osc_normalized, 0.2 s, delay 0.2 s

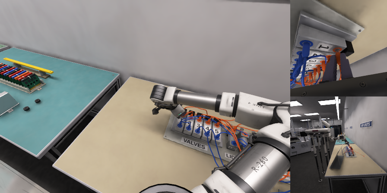R 714 26 78, 46 -45 -77, 70 71 0, 10. Base. Camera 246 33 592, 67 29 -69, 39 -92 0

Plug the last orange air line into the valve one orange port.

[0.003, -0.001, -0.032, 0.000, 0.000, 0.000, 0.99, 0.000, 0.000, 0.000]
